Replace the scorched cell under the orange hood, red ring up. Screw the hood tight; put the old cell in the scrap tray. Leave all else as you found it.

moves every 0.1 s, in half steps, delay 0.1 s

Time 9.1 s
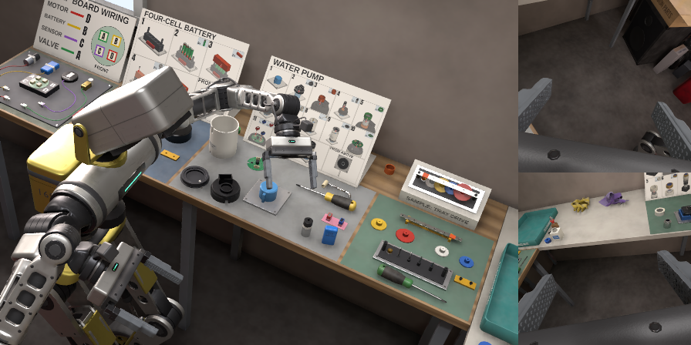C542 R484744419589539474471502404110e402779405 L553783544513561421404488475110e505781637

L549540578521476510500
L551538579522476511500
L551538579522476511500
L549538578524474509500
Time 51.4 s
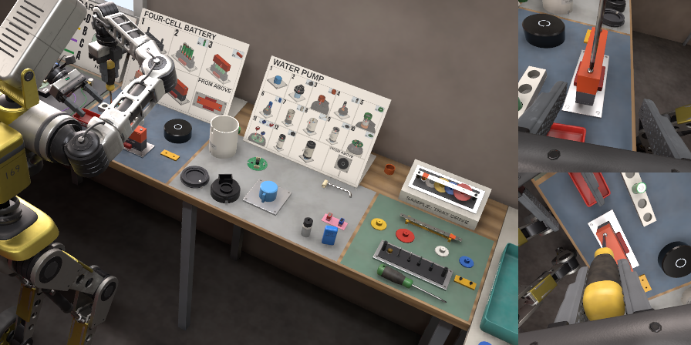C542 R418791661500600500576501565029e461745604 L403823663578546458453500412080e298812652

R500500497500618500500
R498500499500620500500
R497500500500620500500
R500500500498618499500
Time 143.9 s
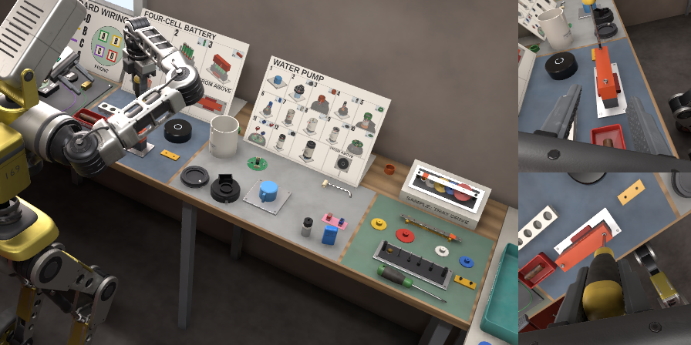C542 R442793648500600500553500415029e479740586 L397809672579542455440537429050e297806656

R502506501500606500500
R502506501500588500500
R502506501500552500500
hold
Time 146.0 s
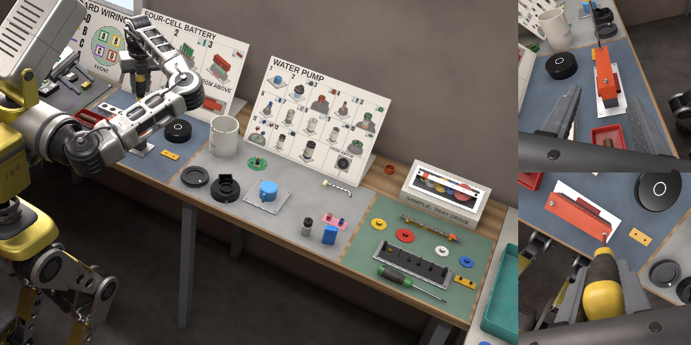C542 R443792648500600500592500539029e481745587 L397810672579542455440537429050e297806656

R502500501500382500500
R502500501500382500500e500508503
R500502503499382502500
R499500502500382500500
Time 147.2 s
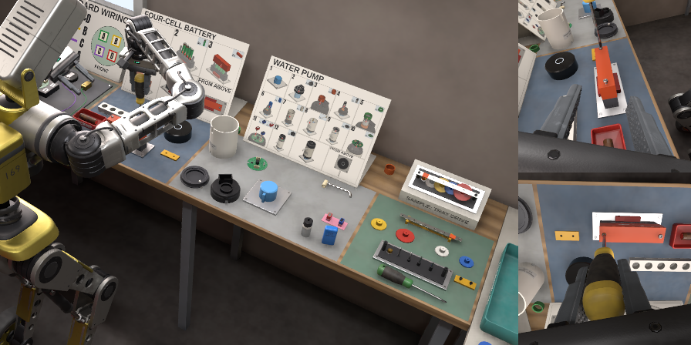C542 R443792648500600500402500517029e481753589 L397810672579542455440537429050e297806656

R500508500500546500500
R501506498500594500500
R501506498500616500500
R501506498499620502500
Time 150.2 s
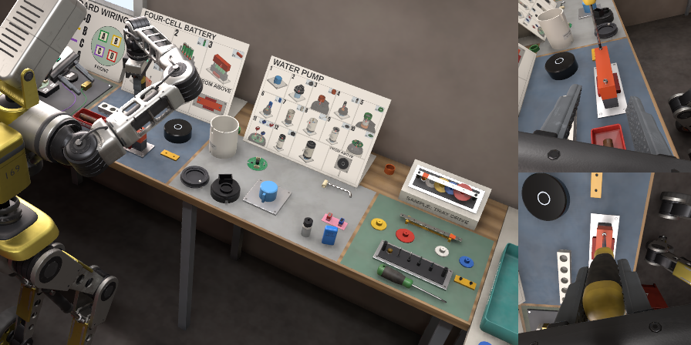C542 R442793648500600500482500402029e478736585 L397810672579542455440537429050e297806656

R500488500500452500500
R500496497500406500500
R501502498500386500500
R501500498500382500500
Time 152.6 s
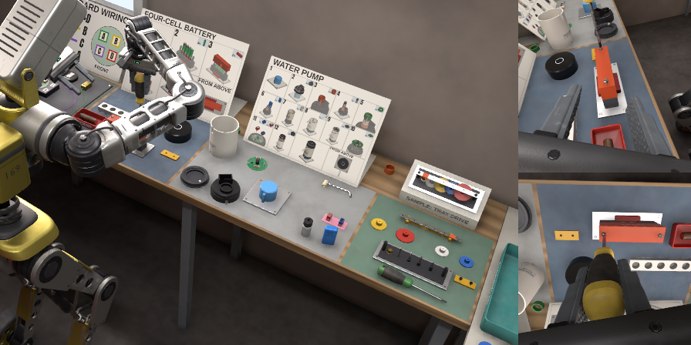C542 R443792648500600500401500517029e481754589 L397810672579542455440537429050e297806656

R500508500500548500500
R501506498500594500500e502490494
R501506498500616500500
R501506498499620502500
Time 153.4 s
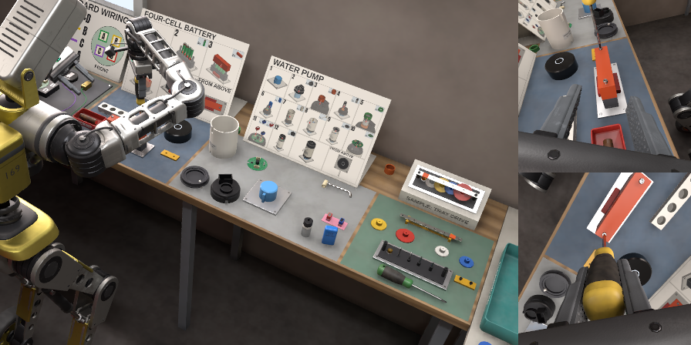C542 R443793648501600500478500598029e481751589 L397810672579542455440537429050e297806656

R501506498500620503500e502484491
R498506499500620500500
R498506499500622500500
R498506499500622500500
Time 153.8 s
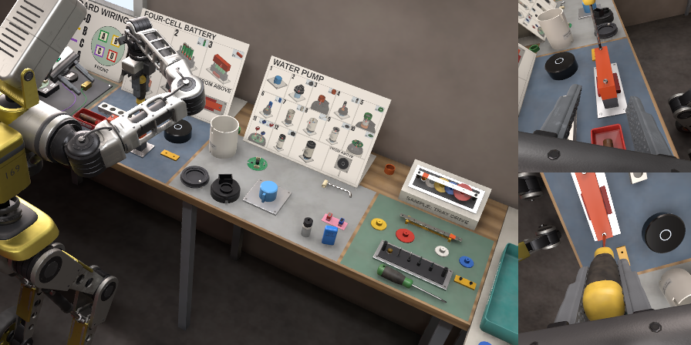C542 R443793648500600500563500578029e481748587 L397810672579542455440537429050e297806656

R500506500500622503500
R500506500500622503500
R499506502500618500500
R499506502500606500500
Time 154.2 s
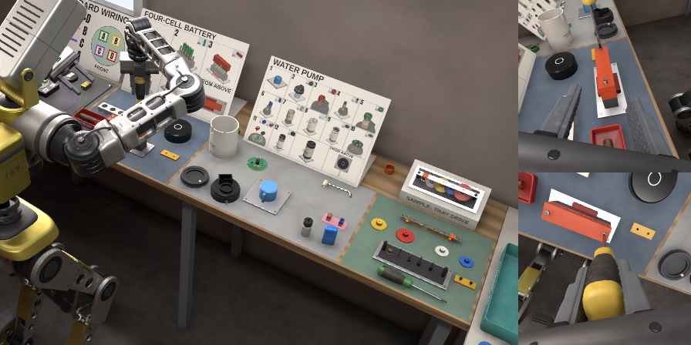C542 R443793647500600500600500501029e481746587 L397809672579542455440537429050e297806656

R499506502500568500500
hold
hold
hold
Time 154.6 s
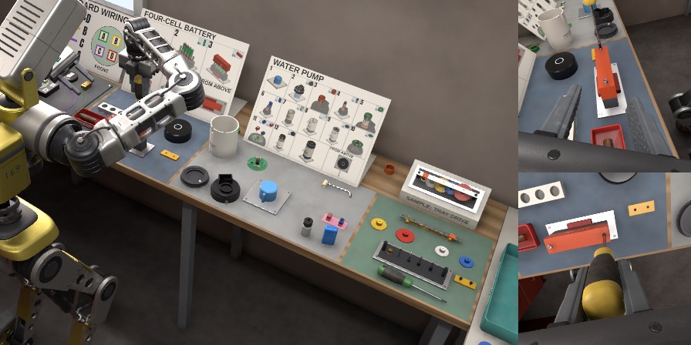C542 R442793648501600500589500455029e480744587 L397809672579542455440537429050e297806656

R500506500499540502500
R500506500499572502500e498488496
R500506500500570500500
R502506501500554500500
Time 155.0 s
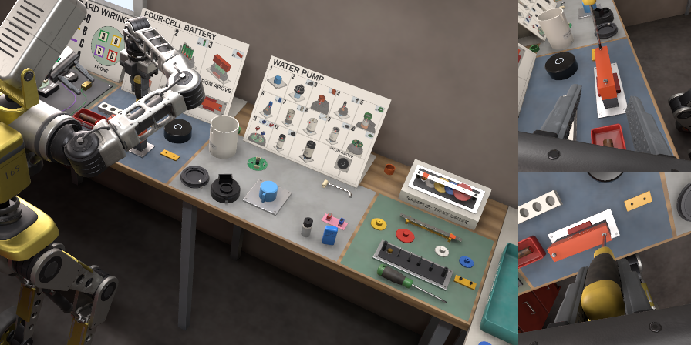C542 R442793648500600500576500435029e480743587 L397809672579542455440537429050e297806656

R502506501499532502500
hold
hold
R501488498500508500500
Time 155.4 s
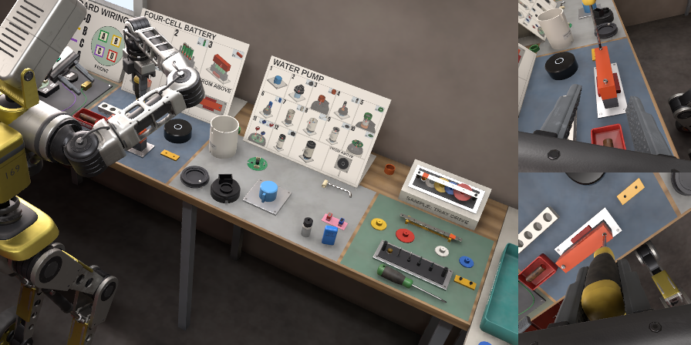C542 R442793648500600500560500420029e480742587 L397810672579542455440537429050e297806656

R500472500500500500500
R491470505500458500500
R478474510500408500500
R476498513500386500500
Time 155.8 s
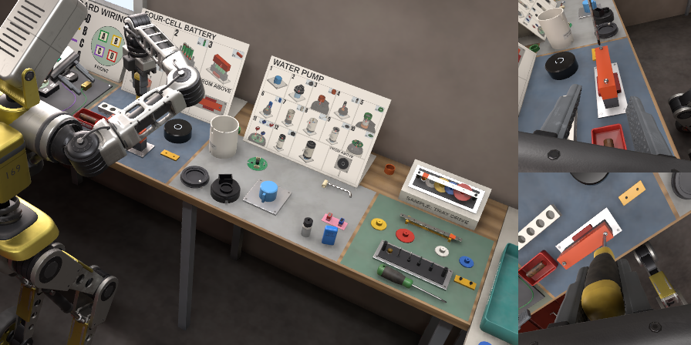C542 R442789648500600500569500428029e479741587 L397809672579542455440537429050e297806656

R479502516500382500500
R476502513500382500500
R474502515500382500500
R474500515500382500500
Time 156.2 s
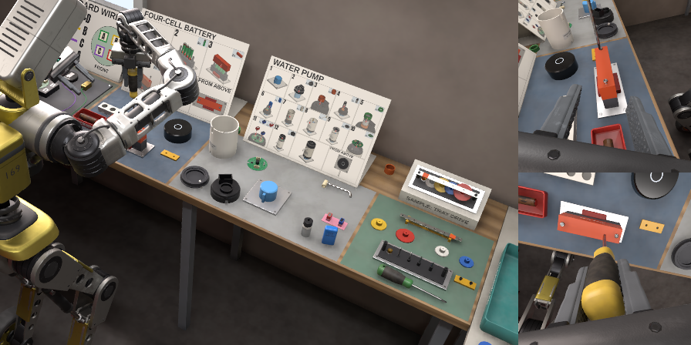C542 R436789651500600500600500507029e476744592 L397809672579542455440537429050e297806656

R476500516502382501500
R477500515502382501500e483508520
R477500515500380500500e479506522
R474500515500380500500e478504520
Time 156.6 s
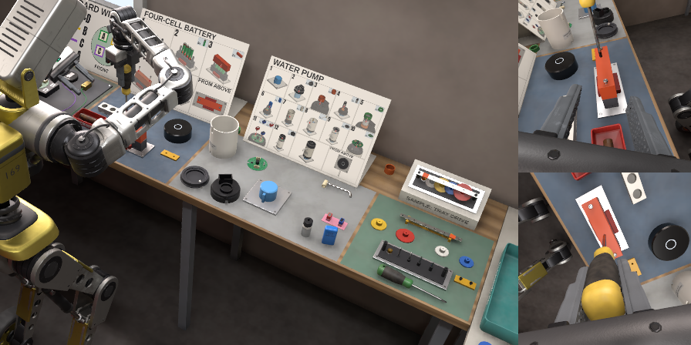C542 R431789655500600500557500582029e472747597 L397809672579542455440537429050e297806656

R473500517500382500500e478508520
R473498517500382500500
R474500515500382500500
R474500515500382500500
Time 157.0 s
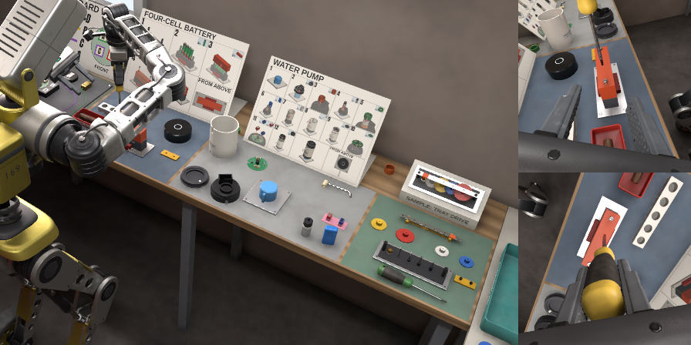C542 R425789658500600500471500596029e467749601 L397809672579542455440537429050e297806656

R474500515500384500500
R477500515500396500500
R483500511500416500500
R489500507502452501500
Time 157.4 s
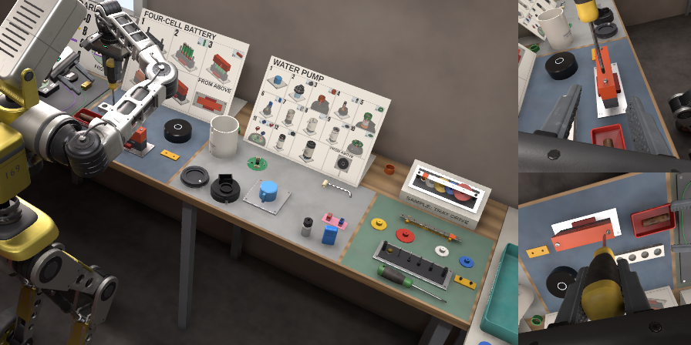C542 R420789661500600500409500541029e462750605 L397810672579542455440537429050e297806656

R496500502502482501500
hold
hold
R498508499500452500500
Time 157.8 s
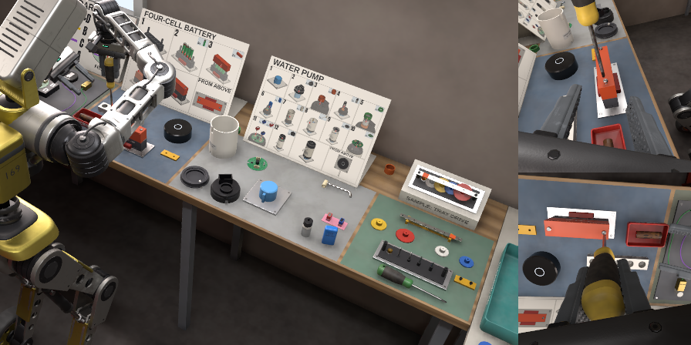C542 R418789662499600500402499520029e461751606 L397810672579542455440537429050e297806656

R498516499500412500500
R498516499500436500500
R498512499500486500500
R501508498498546499500
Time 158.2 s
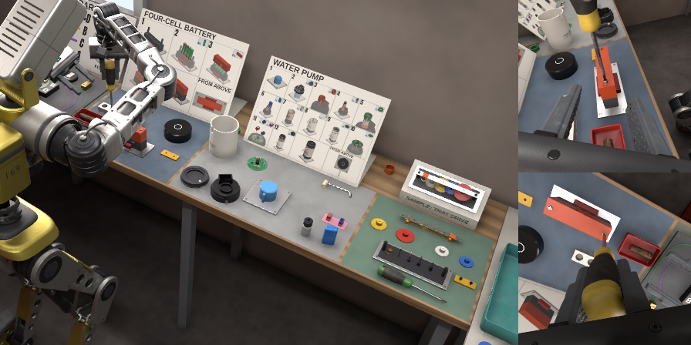C542 R418792662499600500402499479029e461753606 L397810672579542455440537429050e297806656

R503506500500592500500
R503506500500614500500
R503504500500618500500
R501504498500618500500
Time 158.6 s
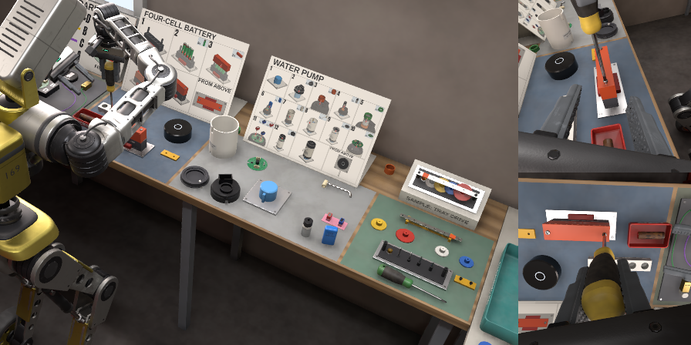C542 R418792662500600500406500534029e462752606 L397810672579542455440537429050e297806656

R501506498500618500500
R501504498500618500500
R501504498500618500500
R500504497500618500500
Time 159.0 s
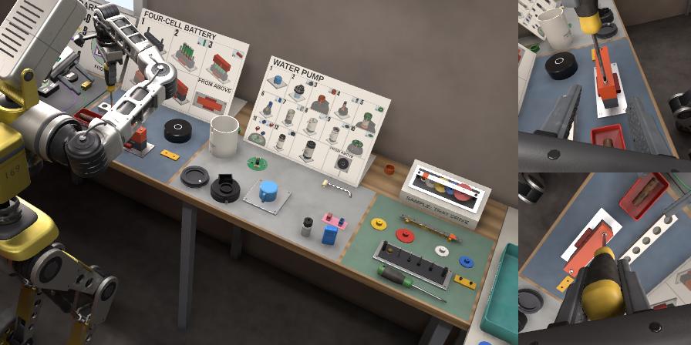C542 R419792661500600500466500594029e462751605 L397810672579542455440537429050e297806656

R500504497500618500500
R498504499500616500500e501486496
R498504499500616500500
R498504499500618500500
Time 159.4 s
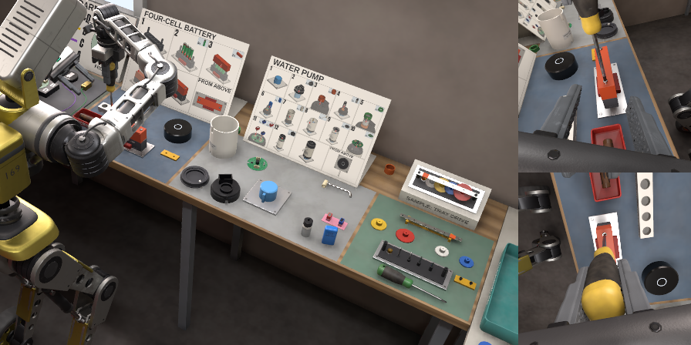C542 R418792661500600500550500587029e462749605 L397809672579542455440537429050e297806656

R498504499500618500500
R500504500499618502500
R499504502500618500500
R497504500500618500500
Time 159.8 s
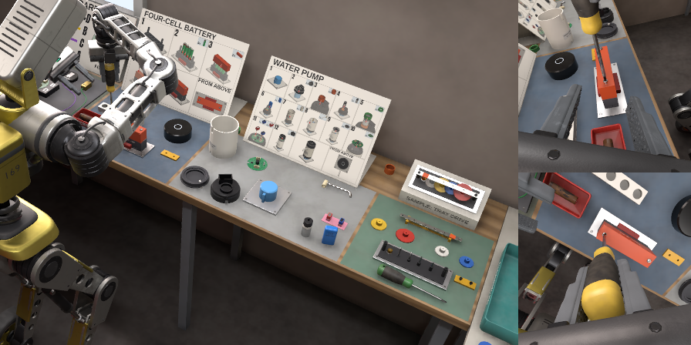C542 R418792661500600500599500517029e462746604 L397810672579542455440537429050e297806656

R497504500500618500500
R499506502500618500500
R499506502500618500500
R500504503500618500500
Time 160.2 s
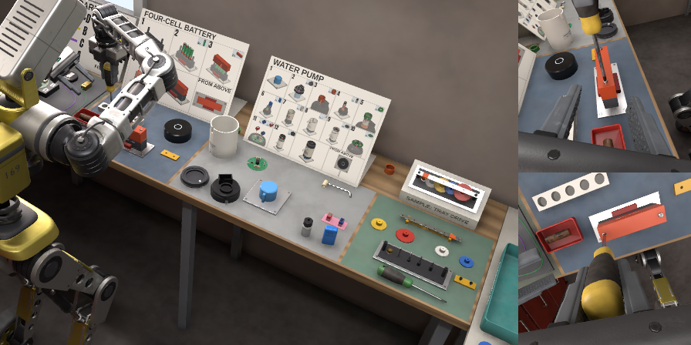C542 R418792661500600500576500435029e461743604 L397809672579542455440537429050e297806656

R500504503499614502500e493480496
R500504503500592500500
R499504502500566500500
R499504502500538500500
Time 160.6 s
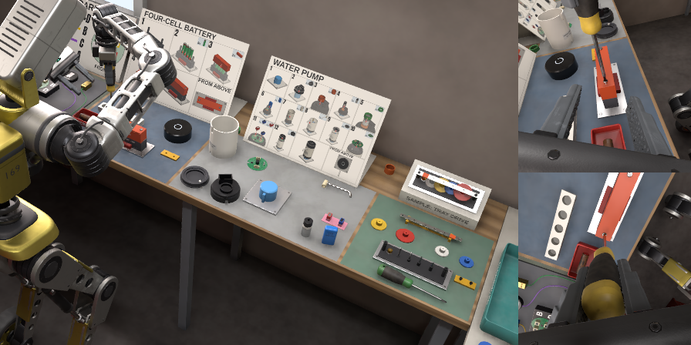C542 R418793661500600500506500400029e460740603 L397810672579542455440537429050e297806656

hold
hold
hold
R500496500
R500488500500492500500
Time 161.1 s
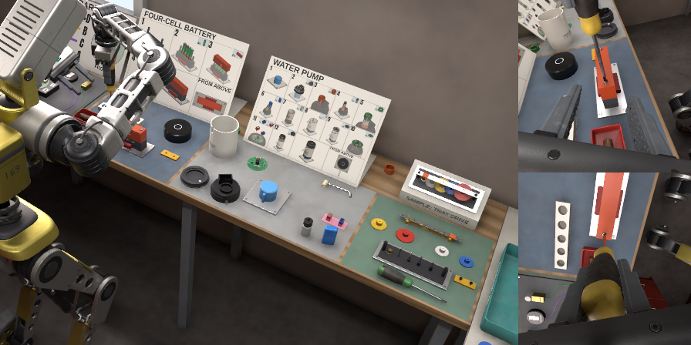C542 R417793661500600500490500401029e460739603 L397809672579542455440537429050e297806656

R500488500500450500500
R500494497500406500500
R501500498500386500500
R501500498500382500500
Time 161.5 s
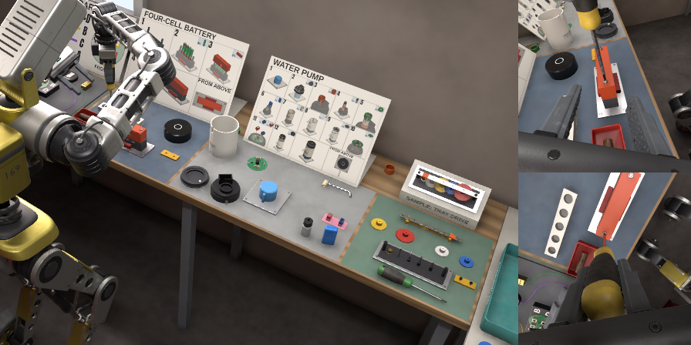C542 R417791661500600500526500403029e460740603 L397810672579542455440537429050e297806656

R501502498500382500500
R501500498500382500500
R501500498500382500500
R503500500500382500500
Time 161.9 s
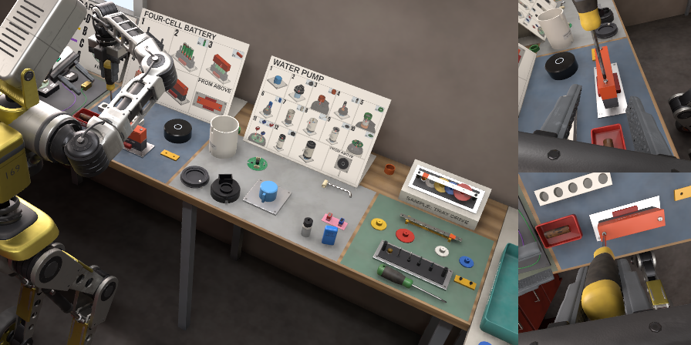C542 R418791661500600500592500460029e461743604 L397810672579542455440537429050e297806656

R503500500500382500500
R503502500500382500500
R502500501500382500500
R502500501500382500500
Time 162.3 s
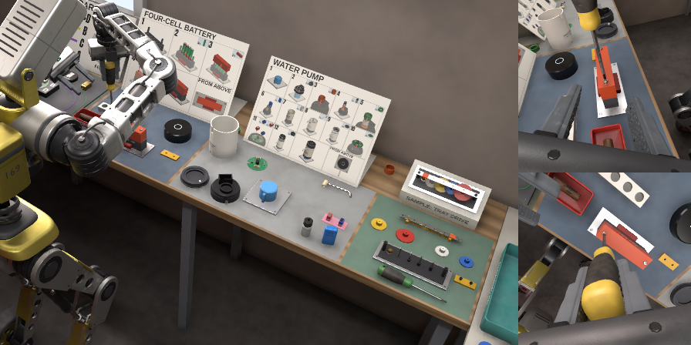C542 R418791661500600500589500546029e462747604 L397810672579542455440537429050e297806656

R502500501500382500500
R502500501500380500500
R500500503500380500500
R499500502500382500500
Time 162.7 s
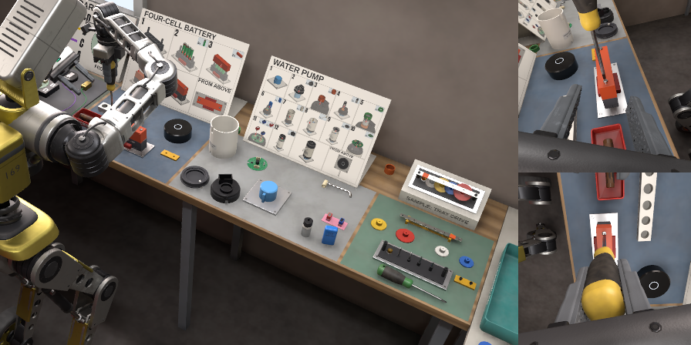C542 R419791661500600500519500598029e462749605 L397810672579542455440537429050e297806656

R499502502500382500500
R499502502500382500500
R499500502500382500500
R499500502500384500500
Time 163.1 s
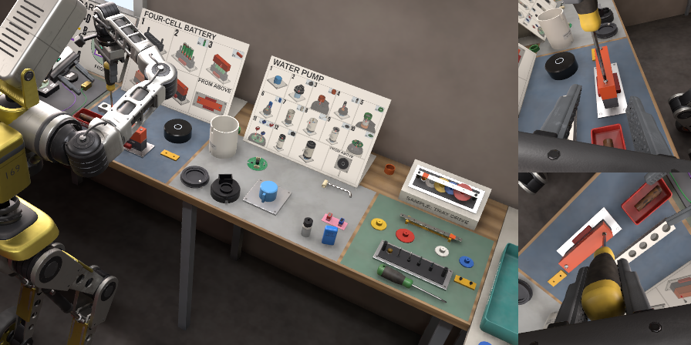C542 R418792661500600500435500576029e462751606 L397810672579542455440537429050e297806656

R499500502498396499500
R497500500498414499500
R497506500500450500500
R500510500500492500500
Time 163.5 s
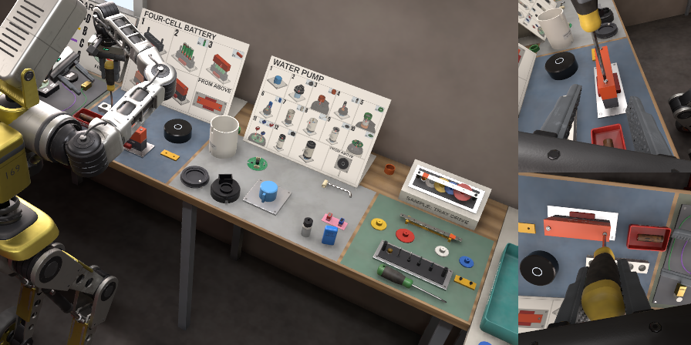C542 R418792662500600500400500509029e461752606 L397810672579542455440537429050e297806656

R503508500500548500500
R503506500500594500500
R503506500500616500500
R501506498500620500500
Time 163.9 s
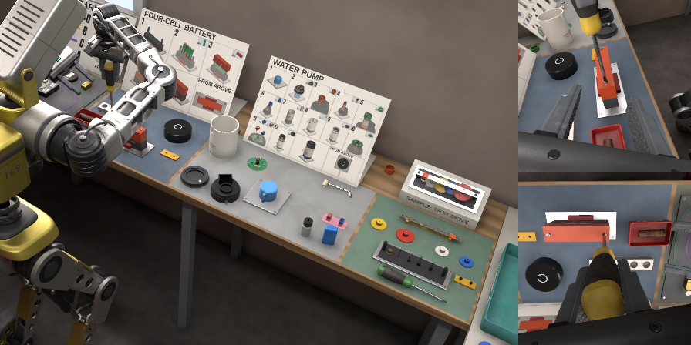C542 R418793662500600500407500537029e462753606 L397809672579542455440537429050e297806656

R501506498500620500500
R501506498500620500500
R501506498500622500500
R500506497500622500500
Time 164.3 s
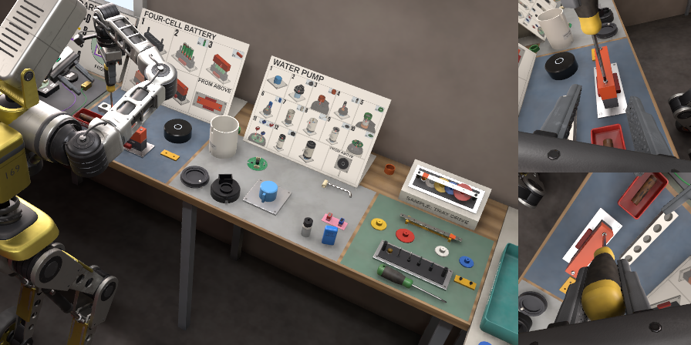C542 R418793661500600500470500595029e462751606 L397810672579542455440537429050e297806656

R500506497500620500500
R500506497500620500500e502486494
R498506499500620500500
R498506499500620500500
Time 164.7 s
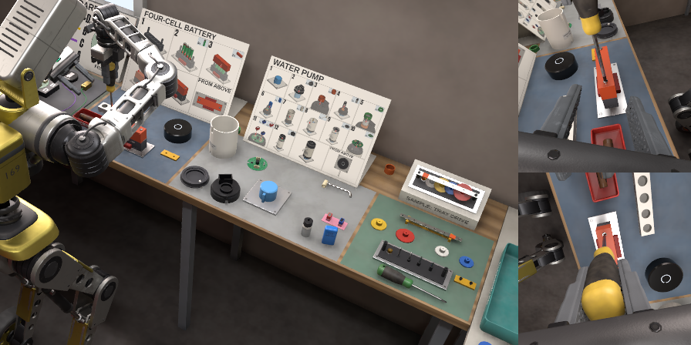C542 R418793661500600500556500583029e462749605 L397810672579542455440537429050e297806656

R498506499500622500500
R498506499500622500500
R499506502499620502500
R499506502499620502500
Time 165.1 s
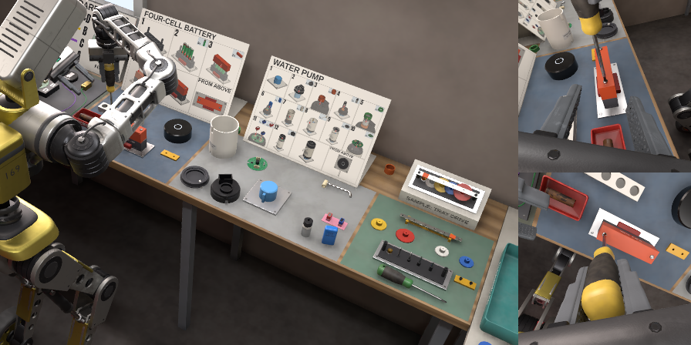C542 R418793661500600500600500507029e462746604 L397809672579542455440537429050e297806656

R499506502500622500500
R497506500500620500500
R499506502500620500500
R499506502500618500500
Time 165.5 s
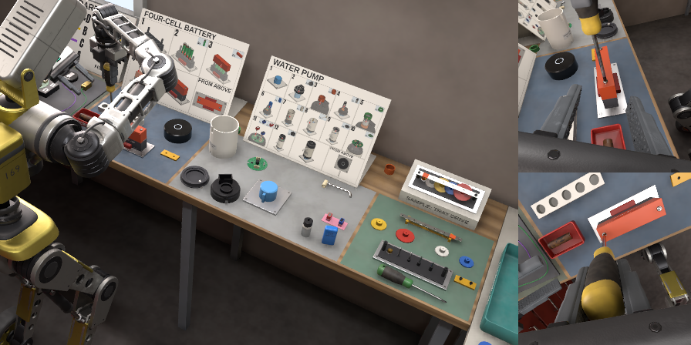C542 R418793661500600500568500427029e462744604 L397809672579542455440537429050e297806656

R500506503500606500500
R500506503500588500500
R500506503500552500500
hold
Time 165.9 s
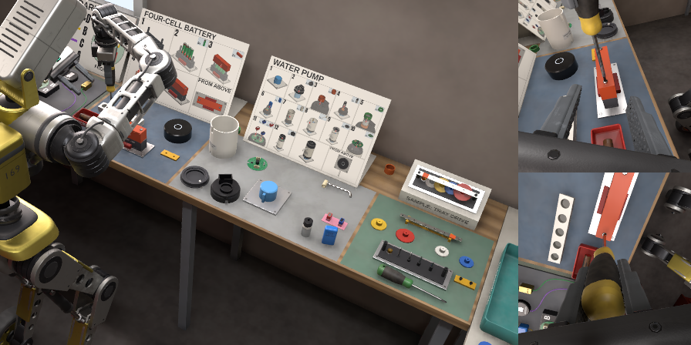C542 R417793661500600500498500400029e461741603 L397809672579542455440537429050e297806656

R500506500500504500500
hold
R500504500
R500496500
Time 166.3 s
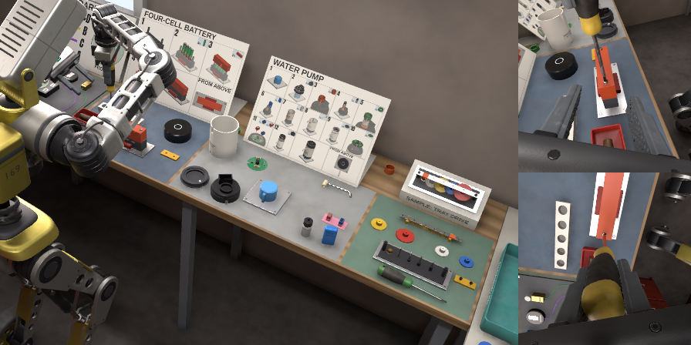C542 R417793661500600500490500401029e460741603 L397809672579542455440537429050e297806656

R500488500500492500500
R500488500500452500500
R500496497500406500500
R501500498500386500500
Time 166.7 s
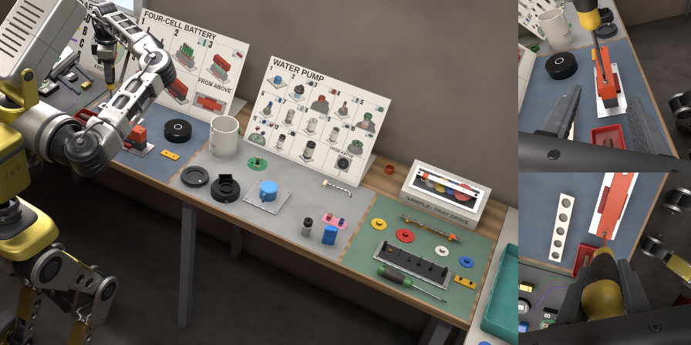C542 R417791661500600500515500401029e460741603 L397809672579542455440537429050e297806656

R501500498500382500500
R501500498500382500500
R501500498500382500500
R503500500500382500500
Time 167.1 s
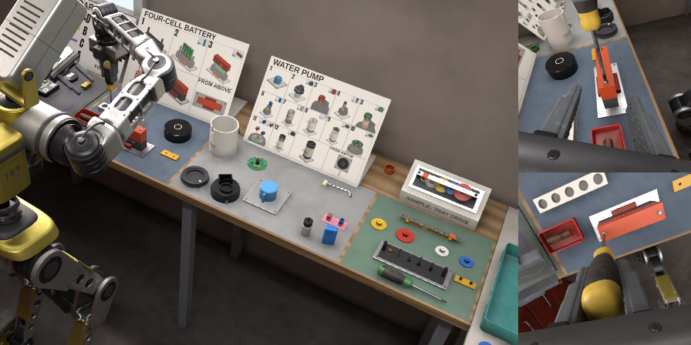C542 R418791661500600500586500450029e461744604 L397809672579542455440537429050e297806656

R503502500500382500500
R503500500500382500500
R503500500500382500500
R502500501500382500500
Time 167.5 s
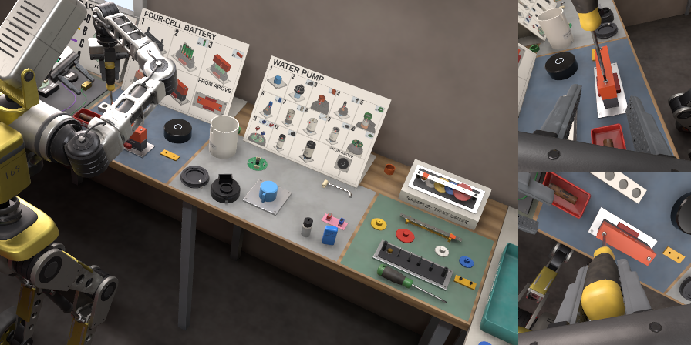C542 R418791661500600500593500536029e462747604 L397810672579542455440537429050e297806656

R502500501500382500500
R502502501500380500500
R500502503500380500500
R500500503500382500500
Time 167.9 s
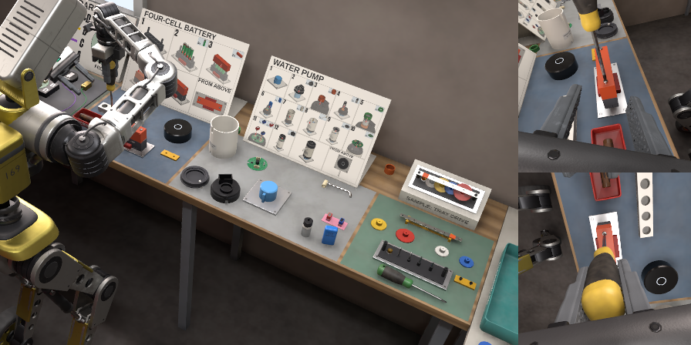C542 R419792661500600500530500595029e462750605 L397810672579542455440537429050e297806656

R499500502500382500500
R499500502500382500500
R499500502500382500500
R499500502500382500500
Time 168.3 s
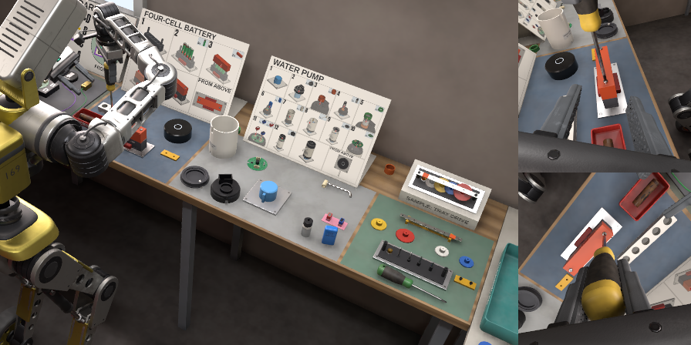C542 R419792661500600500444500583029e462752606 L397810672579542455440537429050e297806656

R499500502500384500500
R499500502500396500500
R497502500500414500500
R498506499500450500500
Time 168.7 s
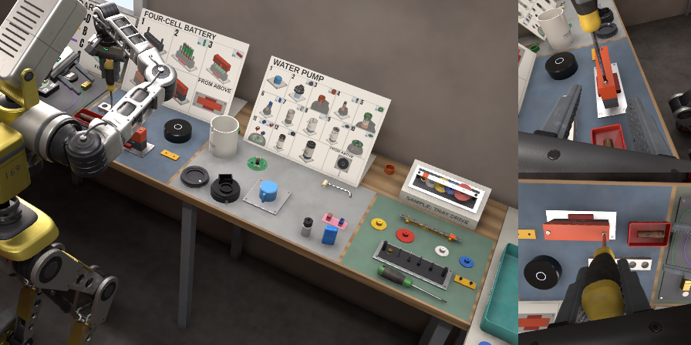C542 R418792662500600500401500516029e462753606 L397810672579542455440537429050e297806656

R500510500500492500500
R503508500500548500500
R503506500500594500500
R501506498500614500500
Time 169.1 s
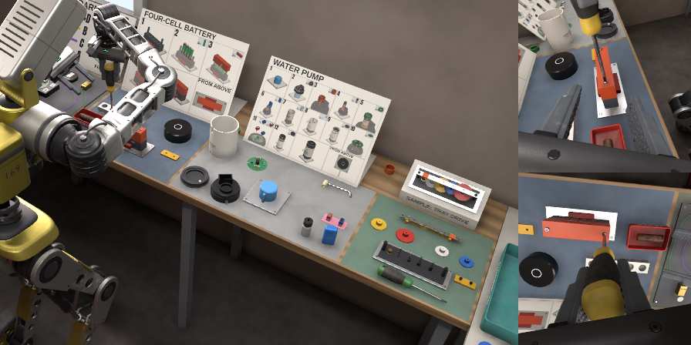C542 R418793662500600500404500527029e462754606 L397809672579542455440537429050e297806656

R501506498500620500500
R501506498499622502500
R501506498499620502500
R501506498500620500500
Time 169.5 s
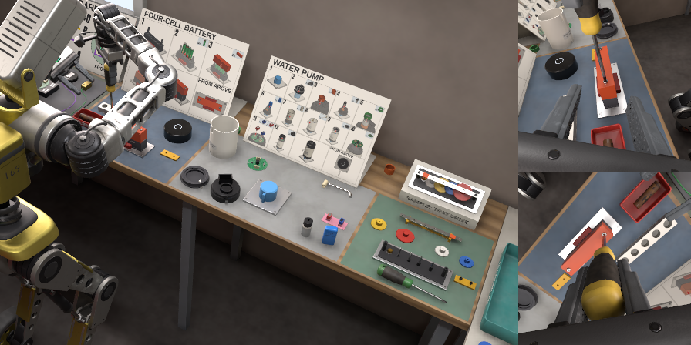C542 R419793661500600500460500592029e462753606 L397810672579542455440537429050e297806656

R500506497500620500500
R500506497500620500500e503490497
R498506499499622502500
R498506499499622502500
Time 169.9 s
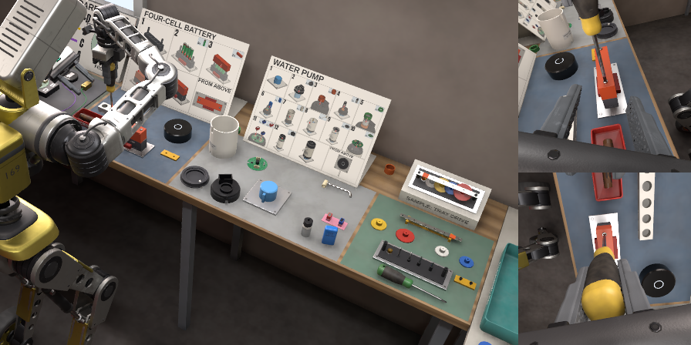C542 R418793661500600500546500589029e463751605 L397809672579542455440537429050e297806656

R498506499500620500500
R498506499500620500500
R497506500500620500500
R497506500500620500500
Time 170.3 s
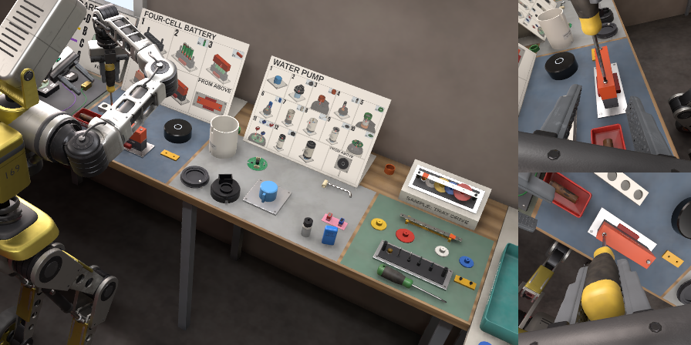C542 R418793661500600500598500519029e463749605 L397810672579542455440537429050e297806656

R499506502500622500500
R499506502500622500500e498486496
R499506502500620500500
R499506502500620500500
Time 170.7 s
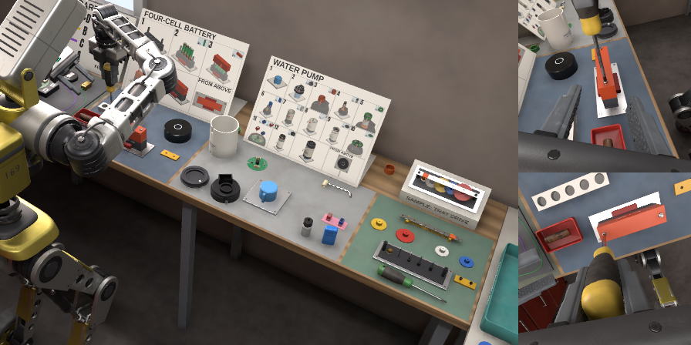C542 R418793661500600500576500435029e462746604 L397810672579542455440537429050e297806656

R500506503500618500500
R500506503500606500500
R500506503500588500500
R502506501500552500500
